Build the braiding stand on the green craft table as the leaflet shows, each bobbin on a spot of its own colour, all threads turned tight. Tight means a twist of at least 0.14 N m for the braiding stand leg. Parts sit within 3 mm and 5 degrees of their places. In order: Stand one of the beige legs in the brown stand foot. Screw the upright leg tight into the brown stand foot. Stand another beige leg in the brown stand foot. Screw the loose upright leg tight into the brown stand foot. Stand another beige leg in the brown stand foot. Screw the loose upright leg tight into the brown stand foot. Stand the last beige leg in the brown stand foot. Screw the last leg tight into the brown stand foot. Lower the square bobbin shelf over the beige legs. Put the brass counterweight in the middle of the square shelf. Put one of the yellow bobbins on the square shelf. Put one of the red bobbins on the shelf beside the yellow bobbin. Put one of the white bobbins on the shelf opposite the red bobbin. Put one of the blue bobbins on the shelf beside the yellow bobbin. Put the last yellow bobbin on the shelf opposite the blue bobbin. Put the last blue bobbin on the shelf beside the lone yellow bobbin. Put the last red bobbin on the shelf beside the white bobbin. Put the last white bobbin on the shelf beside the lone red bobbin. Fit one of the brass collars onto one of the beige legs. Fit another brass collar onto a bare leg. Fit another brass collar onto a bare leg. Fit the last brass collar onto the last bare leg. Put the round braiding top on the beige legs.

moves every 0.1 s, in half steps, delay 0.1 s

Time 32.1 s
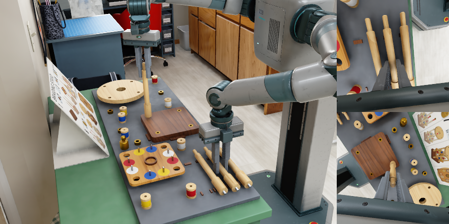C528 R471634569500600500409500540019e483569653 L533682483500600499595500531019e600583442

R503498500500654500500
R501498502500654500500
R501498502500654500500
R501498502500654500500
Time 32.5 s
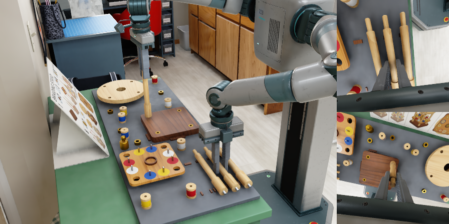C528 R472634569500600500469500595019e484565653 L533682483500600499595500531019e600583442

R501498502500654500500
R501498502500654500500e508472491
R501498502500654500500
R501498502500646500500
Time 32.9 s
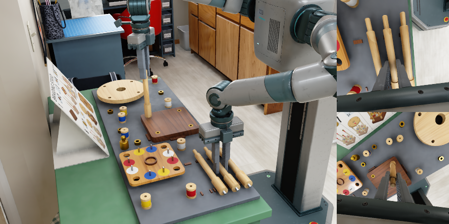C528 R471634569500600500549500587019e485561653 L533682483500600499595500531019e600583442

R501498502501608502500
hold
hold
hold
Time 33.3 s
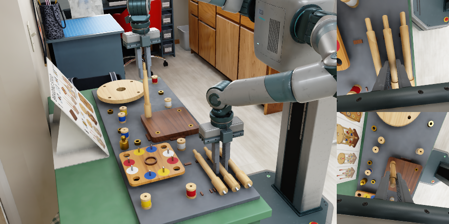C528 R471634569500600500592500540019e486557652 L533682483500600499595500531019e600583442

hold
R502498503500502500500
hold
hold
R502498503500500500512 L501474502
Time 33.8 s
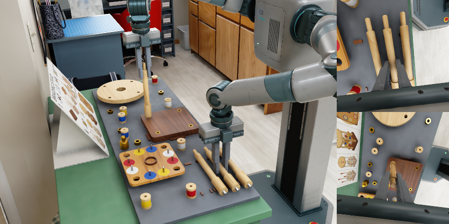C528 R471634569500600500593500536019e487557652 L533682483501600499595500531019e600583442

R502498503500494500500 L499446506501500502500
R502498503500454500500 L496414521514502504500
R501498504500410500500 L491396540528504506500e536474494
R501498504500374500500 L486384557539506507500e541476493
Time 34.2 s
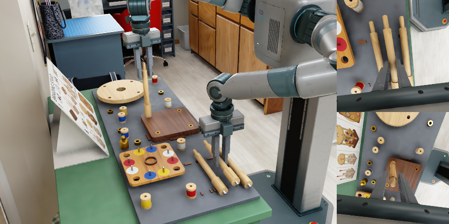C528 R472634569500600500588500547031e486557652 L533674485499600503595500531019e602581442

R501500502500356500500 L482382565547506509500e533478497
R501500502500350500500 L478386573550506509500
R501500502500348500500 L476394580551506510500
R501498502500346500500 L474408589551506510500
